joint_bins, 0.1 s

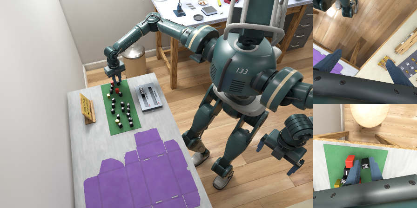R joints 65 88 -78 88 -90 77 96, 371 -558 30, 0 0 -100, -100 10 0, 23. L joints 15 109 4 128 117 -94 37, 292 356 240, 0 0 -100, 0 100 0, 110. Torso joints 393. Base. Camera 835 390 1031, -40 -50 -77, -75 66 -4

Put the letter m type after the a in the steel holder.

128 128 128 128 128 128 128 21 128 128 128 128 128 128 128 255 128 128 128 128
